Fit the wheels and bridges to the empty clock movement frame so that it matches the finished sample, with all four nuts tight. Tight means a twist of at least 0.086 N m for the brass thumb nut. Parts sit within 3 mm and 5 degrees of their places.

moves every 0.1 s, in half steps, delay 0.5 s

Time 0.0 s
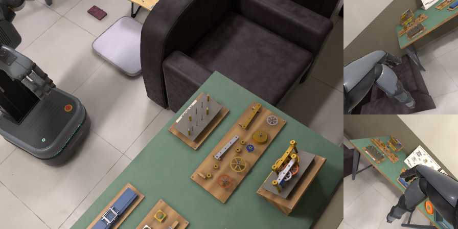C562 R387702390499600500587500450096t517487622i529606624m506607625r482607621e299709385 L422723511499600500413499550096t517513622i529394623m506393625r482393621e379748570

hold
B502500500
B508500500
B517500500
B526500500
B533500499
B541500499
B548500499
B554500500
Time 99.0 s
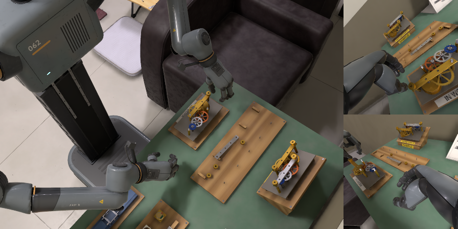C562 R476774354507574566595516472030t517523623i526570625m506570625r485571621e368708312 L526766410501600497426503568028t515476624i525431625m506432625r487460567e484686509

L506500531t498505500
L518500527t496505500
L527498519
L535500505t495498499
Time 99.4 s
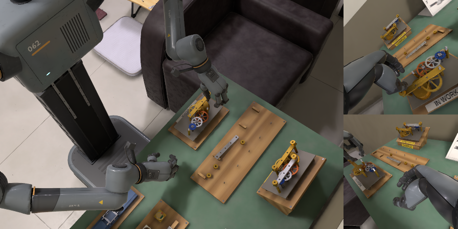C562 R476774354507574566595516472030t517523623i526570625m506570625r485571621e368708312 L520766406501600497426503568024t517472624i525431625m506432625r487460567e483690508

L535500489t497496499
L521502469t499496499
L504502459t501498500
L479500468t502499500
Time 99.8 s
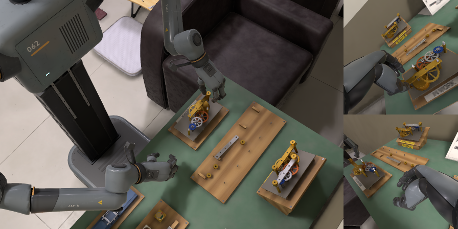C562 R476773354507574566595516472030t517523623i526570625m506570625r485571621e368708312 L519766412501600497426503568031t520479624i525431625m506432625r487460567e481685511

L462498487
L464500509
L477500527
L493500532
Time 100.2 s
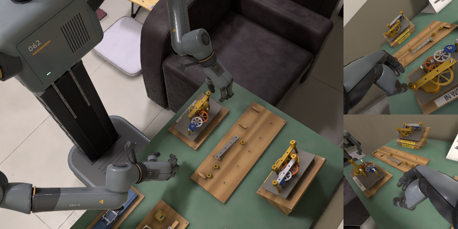C562 R477774354507574566595516472030t517523623i526570625m506570625r485571621e368708312 L525766410501600497426503568028t514476623i525431625m506432625r487460567e484686509

L506500531t498504501
L518500527t496505501e502472511
L526500522t494503501e507474505
Lt494498500
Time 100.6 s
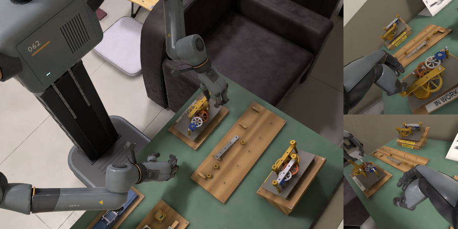C562 R476774354507574566595516472030t517523623i526570625m506570625r485571621e368708312 L520766406501600497426503568025t517473623i525431625m506432625r487460567e483690508

L511500503
L502498496t499497500
L498498497t501498500
L501500497t502498500
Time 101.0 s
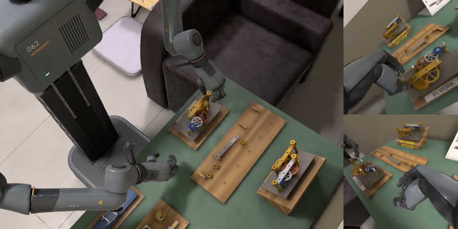C562 R476773354507574566595516472030t517523623i526570625m506570625r485571621e368708312 L519765412501600497426503568030t520478624i525431625m506432625r487460567e481685511

L514502496t503498499
L525502488t504497499
L520502470
L504502459
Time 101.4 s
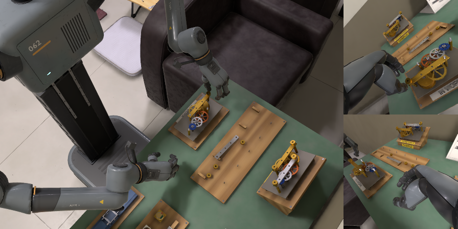C562 R477774354507574566595516472030t517523623i526570625m506570625r485571621e368708312 L522766413501600497426503568029t514477624i525431625m506432625r487460567e482683511

L479500468
L462500487
L462500511t499501500
L477498527
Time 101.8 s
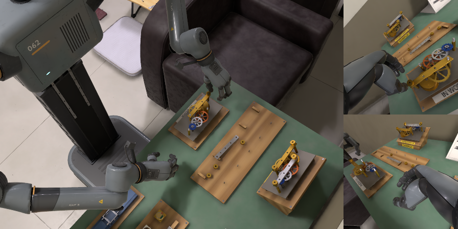C562 R476773354507574566595516472030t517523623i526570625m506570625r485571621e368708312 L524766412501600497426503568028t516476624i525431625m506432625r487460567e483684510

L493498532
L507500528
L519500524t496502501
L528500516t495500500
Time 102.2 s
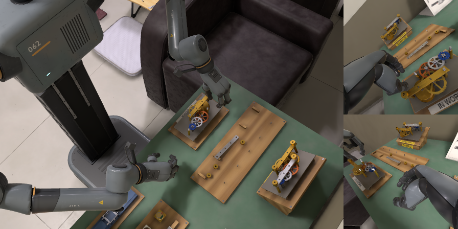C562 R476774354507574566595516472030t517523623i526570625m506570625r485571621e368708312 L521766405501600498427503568026t518474623i525431625m506432625r487460567e484690507

L534500503
L535500489t498495499e520498486
L521502469
L504502459t501498500
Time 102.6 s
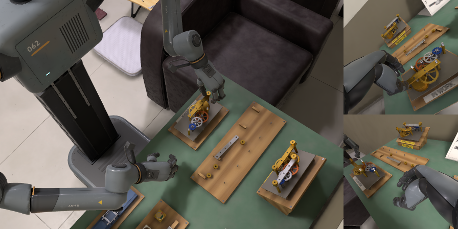C562 R476773354507574566595516472030t517523623i526570625m506570625r485571621e368708312 L518766411501600497426503568028t520476624i525431625m506432625r487460567e481686511

L479500468t502499500
L462500487t502500500
L464500509
L476500526
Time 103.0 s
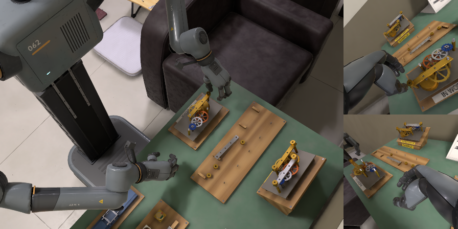C562 R476773354507574566595516472030t517523623i526570625m506570625r485571621e368708312 L524766412501600497426503568029t515477624i525431625m506432625r487460567e483684510

L492498530
L506498531t498503501
L519498524t496503501
L529500518t495501500
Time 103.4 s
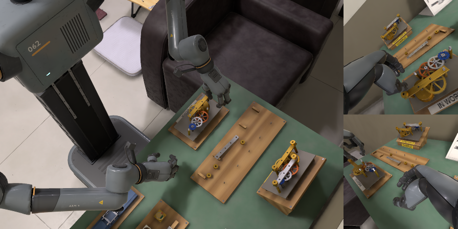C562 R476774354507574566595516472030t517523623i526570625m506570625r485571621e368708312 L521766406501600498426503568027t516474623i525431625m506432625r487460567e484690507

L534502503
L535502489t498495499
L521502469
L504500459t501497499
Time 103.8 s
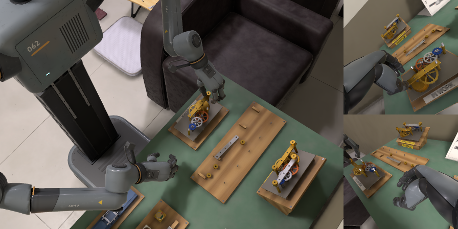C562 R476773354507574566595516472030t517523623i526570625m506570625r485571621e368708312 L518766410501600497426503568027t520475624i525431625m506432625r487460567e481686511

L479500468e507522484
L462500487t502500500
L464500509
L477500527
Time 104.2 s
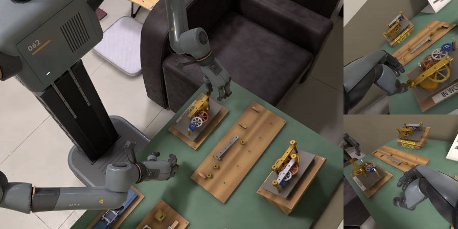C562 R476773354507574566595516472030t517523623i526570625m506570625r485571621e368708312 L524766412501600497426503568029t515477624i525431625m506432625r487460567e483684510

L492498530
L507498528t498503501
L519498524t496503501
L527500519t495501500
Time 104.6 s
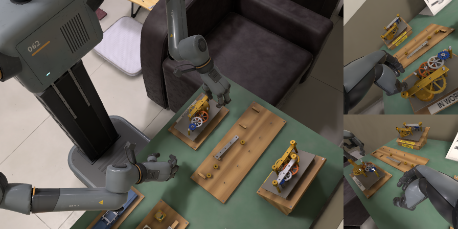C562 R476774354507574566595516472030t517523623i526570625m506570625r485571621e368708312 L521766405501600497426503568026t516474623i525431625m506432625r487460567e485689507

L535500505t495497499
L536502491t497495499
L523502468t499495499
L504502459t501498500
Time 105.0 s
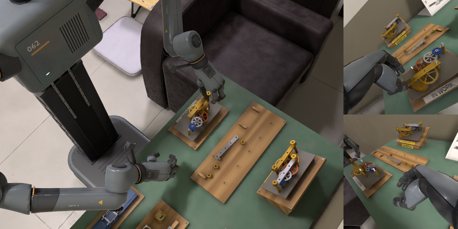C562 R476773354507574566595516472030t517523623i526570625m506570625r485571621e368708312 L518766410501600497426503568028t521475624i525431625m506432625r487460567e482685510

L479500468t502499500
L462500487t502500500
L464498509
L476500526
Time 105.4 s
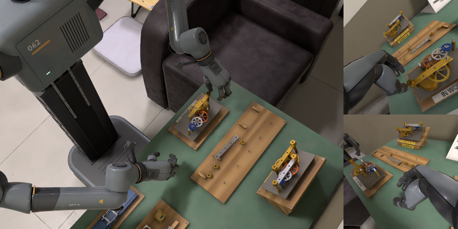C562 R476773354507574566595516472030t517523623i526570625m506570625r485571621e368708312 L524766412501600497426503568029t515477624i525431625m506432625r487460567e484684510

L492500530
L506500531
L519498524t497504501e505470509
L527500519t495502500
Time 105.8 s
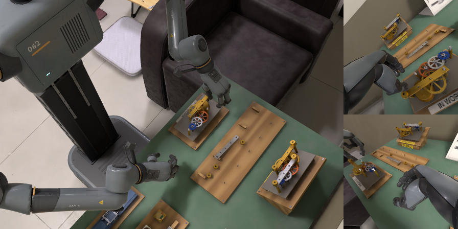C562 R476774354507574566595516472030t517523623i526570625m506570625r485571621e368708312 L521766405501600497427503568027t516475624i525431625m506432625r487460567e484689507

L535500505t495498499
L536502491t496495499
L524502470t499495499
L504502459t501497500
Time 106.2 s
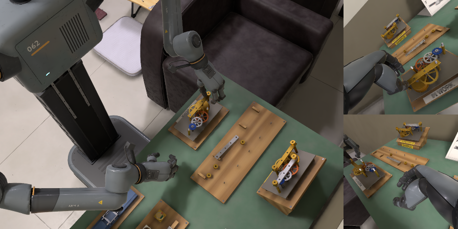C562 R476773354507574566595516472030t517523623i526570625m506570625r485571621e368708312 L518766410501600497426503568027t521475624i525431625m506432625r487460567e482686510

L478500466t502499500
L461500485
L466498508
L478498526
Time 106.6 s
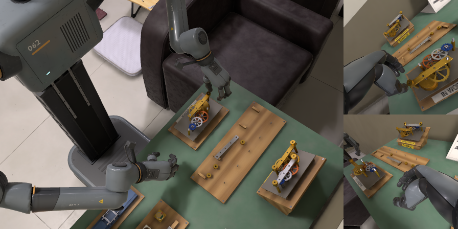C562 R476773354507574566595516472030t517523623i526570625m506570625r485571621e368708312 L524766412501600497426503568029t515477624i525431625m506432625r487460567e484683510

L493498532t500501500
L506500531
R501500502 L517500525t497504501
L524502521t494503501
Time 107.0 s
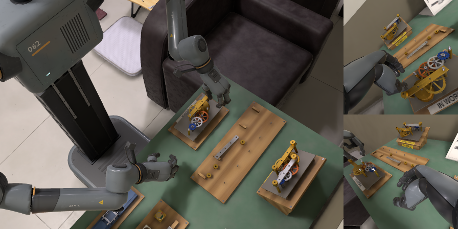C562 R476774354507574566595516472030t517523623i526570625m506570625r485571621e368708312 L521766405501600497426503568027t516475624i525431625m506432625r487460567e485689507

L521502513t494499500
hold
Lt499496499
L498498497
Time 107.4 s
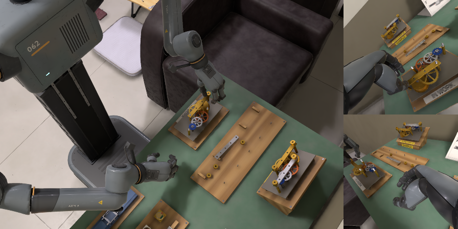C562 R476773354507574566595516472030t517523623i526570625m506570625r485571621e368708312 L518765410501600497427503568026t521474623i525431625m506432625r487460567e482685510

L499498498t501497499
L502500508
L502502515t502497499
L491502512t502499500e495488507
